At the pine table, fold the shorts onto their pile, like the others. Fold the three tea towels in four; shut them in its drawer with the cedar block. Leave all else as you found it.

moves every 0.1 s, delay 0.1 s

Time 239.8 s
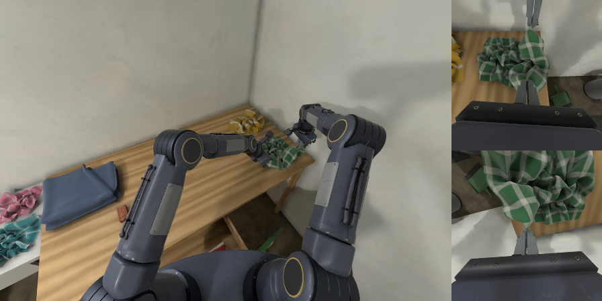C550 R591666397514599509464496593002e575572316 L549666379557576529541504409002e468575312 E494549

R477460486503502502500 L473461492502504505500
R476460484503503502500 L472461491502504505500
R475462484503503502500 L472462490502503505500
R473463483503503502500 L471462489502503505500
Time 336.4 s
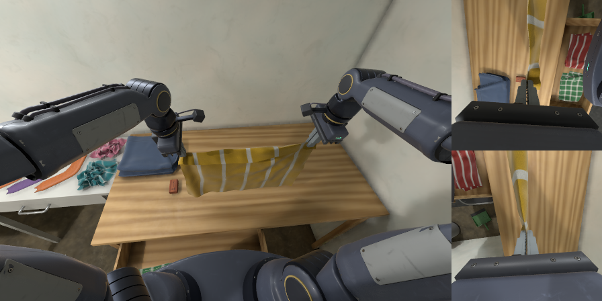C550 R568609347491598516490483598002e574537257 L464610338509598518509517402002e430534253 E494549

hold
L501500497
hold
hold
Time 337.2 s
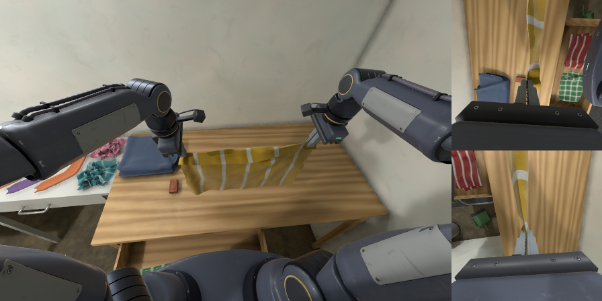C550 R568609347491598516490483598002e574537257 L465610338509598518509517402002e430534253 E494549

hold
hold
hold
hold
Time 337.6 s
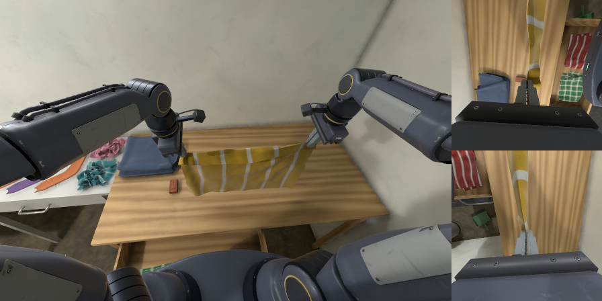C550 R568609347491598516490483598002e574537257 L465610338509598518509517402002e430534253 E494549

hold
hold
hold
hold
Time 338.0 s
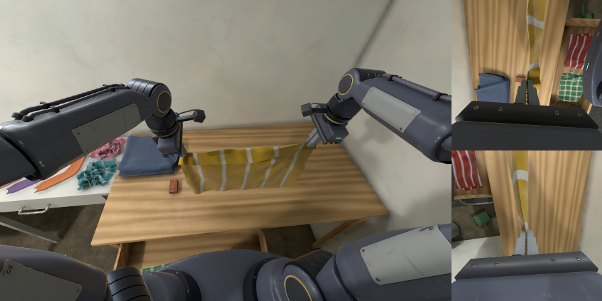C550 R568609347491598516490483598002e574537257 L465610338509598518509517402002e430534253 E494549

hold
hold
hold
hold
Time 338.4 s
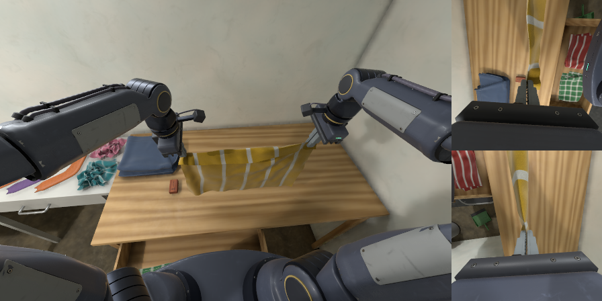C550 R568609347491598516490483598002e574537257 L465610338509598518509517402002e430534253 E494549

hold
hold
hold
hold
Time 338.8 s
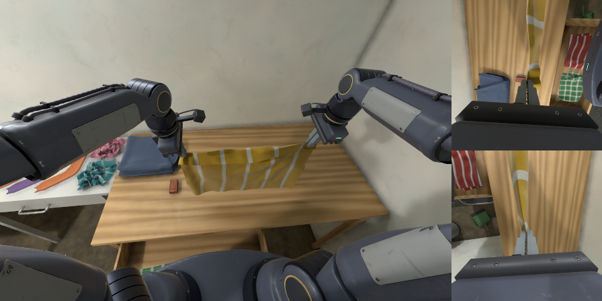C550 R568609347491598516490483598002e574537257 L465610338509598518509517402002e430534253 E494549

hold
hold
hold
hold
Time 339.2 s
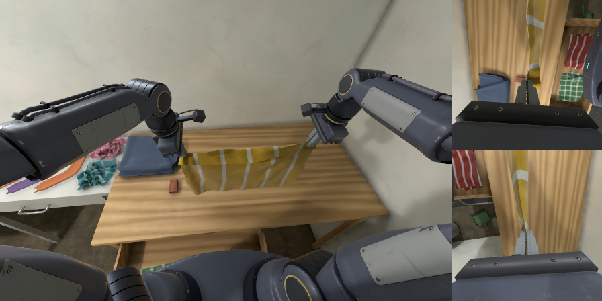C550 R568609347491598516490483598002e574537257 L465610338509598518509517402002e430534253 E494549

hold
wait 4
R499501495 L499501494
R498502490 L499502490
R497503482499500500500 L497504482499500500500
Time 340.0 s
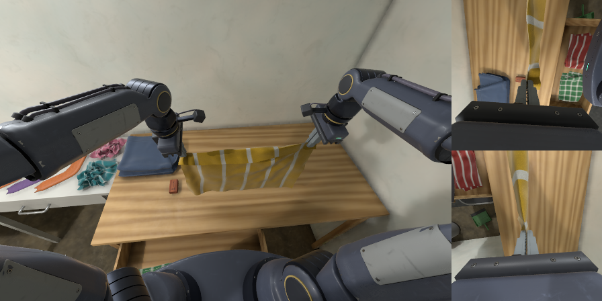C550 R567610346491598516490483598002e574537255 L464610336509598518509517402002e429534251 E494549

R496505475498500500500 L496506475498500500500
R495509469497500500500 L495509469497499500500
R495512466497500500500 L495511465497500500500
R496514465496500499500 L496514464496500500500
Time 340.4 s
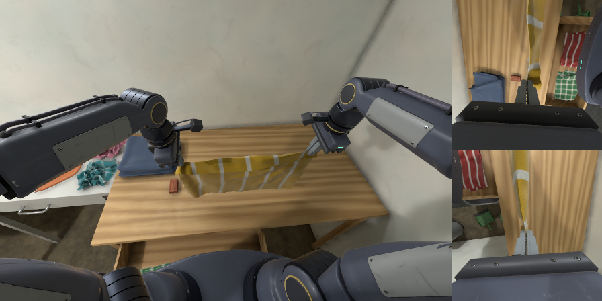C550 R566612337491599514490486598002e577538247 L463613327509598515510514402002e423536245 E494549

R497515466496500499500 L497516465496500500500
R499517467496500500500 L499517467496500500500
R501517470497500500500 L501517469496500499500
R502516472497500500500 L502516472496500499500
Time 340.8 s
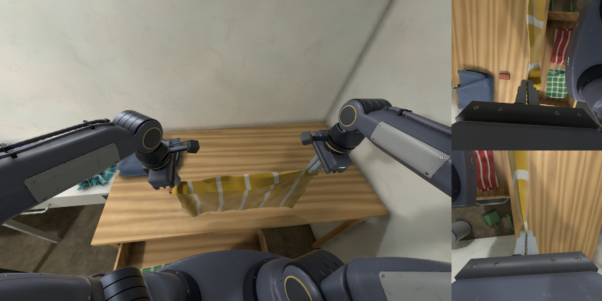C550 R565618325492599509490490599002e579540241 L462618315509599511509510401002e418537241 E494549

R502516475496500499500e502501502 L503516475497500500500
R502517477496501499500 L503516477497500500500
R502517479496500500500 L502518479496500500500
R502519482496500500500 L501520482496500499500
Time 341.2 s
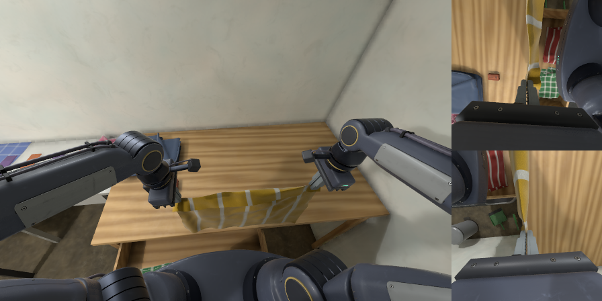C550 R566625314493600504491496599002e581542235 L463626304510599506509505401002e415538239 E494549

R501521488496500500500 L501521487496500499500
R500522498 L500521497
R499520508 L499520508
R498517515 L498517515e531491527
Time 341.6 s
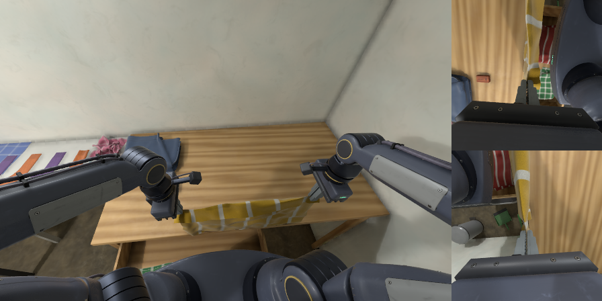C550 R566634312493600499490500600002e579540241 L463634302510599501509500400002e420536243 E494549

R498515518 L498515518
R497514520 L498514520
R497514523 L497515522
R497513525 L497513524
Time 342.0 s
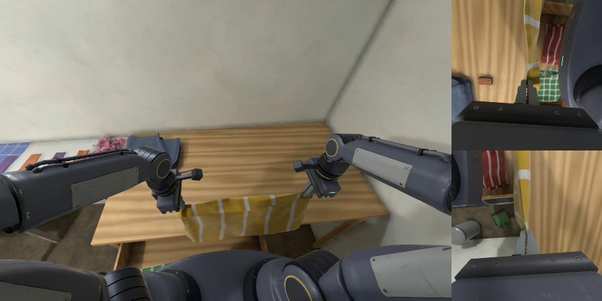C550 R565640320493600499490500600002e575538254 L462640310510599501509500400002e429534252 E494549

R497513526 L497512526
R497512525 L497511525
R497512525 L497512525
R497512525501500500500 L497513525501500500500
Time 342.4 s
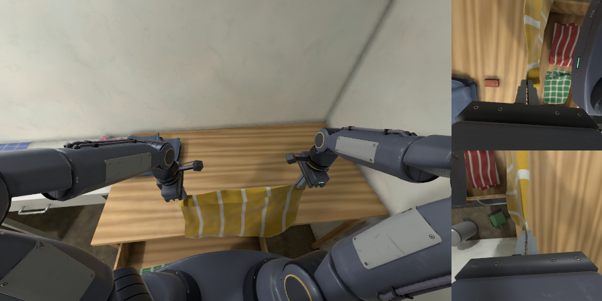C550 R565645331493600499490500600002e570538268 L461645321510599501509500400002e437535263 E494549

R497513525502500500500 L497513526502500500500
R496513525502500500500 L497513525
R497513524502500500500 L497514524502500500500
R497514524502500500500 L497514524503500500500
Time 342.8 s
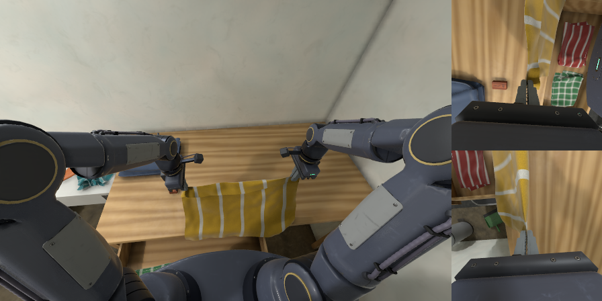C550 R563651342493600501490498600002e567540280 L460651332510599502509501400002e441538273 E494549

R497515525503500500500 L497514524
R497514525 L497514524502500500500
R497514525502501500500 L497515525502500501500
R497514524502501500500 L497514525503499501500
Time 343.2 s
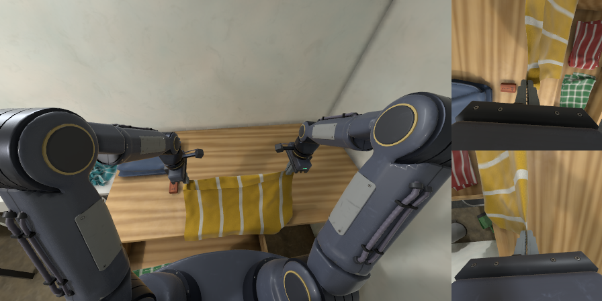C550 R562657353492600503490496599002e565545291 L459657342510599505509504400002e443543283 E494549

R497514525503500500500 L498514526503500500500e509519530
R497513525503500500500 L497513525503500500500
R497513525503500500500 L497513525503500500500
R497512523503500500500e492519529 L497512523503500500500
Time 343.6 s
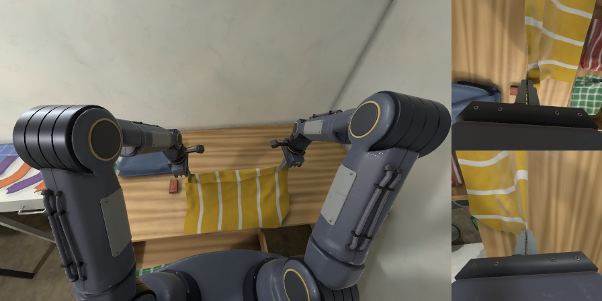C550 R561662363492599507491493599002e563550300 L458662353510599508509507401002e446548291 E494549

R497510519503500500500e493518526 L498511519503500500500
R498507513e495516521 L498507513
R499505507e497514516 L499504507
Re497511513 L499502502
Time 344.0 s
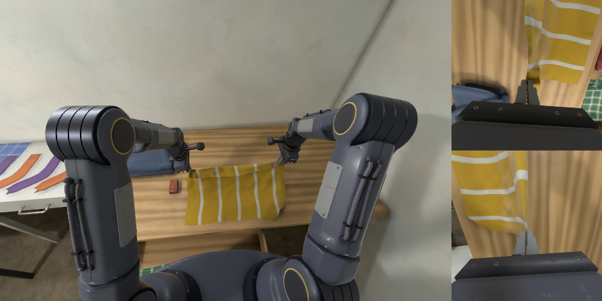C550 R561666371492599509491490599002e562554305 L458666361510599511509510401002e446552296 E494549

hold
R500500499
hold
hold
